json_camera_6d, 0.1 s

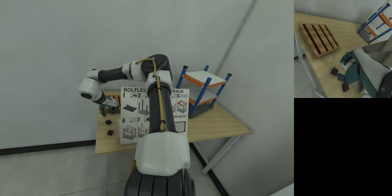R -224 89 690, -19 83 53, 70 -26 67, 37, tips 15 21 124, 24 73 125, 7 73 125, -10 40 66, -21 39 60. Base. Head -76 29. Camera 555, 19 -83 -53
{"arm": {"position": [-0.224, 0.089, 0.690], "rotation": [-0.692, -0.497, 0.524, 0.695, -0.263, 0.669], "gripper": 0.037, "thumb": [0.015, 0.021, 0.124], "index": [0.024, 0.073, 0.125], "middle": [0.007, 0.073, 0.125], "ring": [-0.010, 0.040, 0.066], "little": [-0.021, 0.039, 0.060]}, "base": [0.000, 0.000, 0.000], "head": [-1.334, 0.513]}

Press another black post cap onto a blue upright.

{"arm": {"position": [-0.224, 0.096, 0.690], "rotation": [-0.688, -0.497, 0.528, 0.698, -0.257, 0.668], "gripper": 0.037, "thumb": [0.015, 0.021, 0.124], "index": [0.024, 0.073, 0.125], "middle": [0.007, 0.073, 0.125], "ring": [-0.010, 0.040, 0.066], "little": [-0.021, 0.039, 0.060]}, "base": [0.000, 0.000, 0.000], "head": [-1.334, 0.514]}
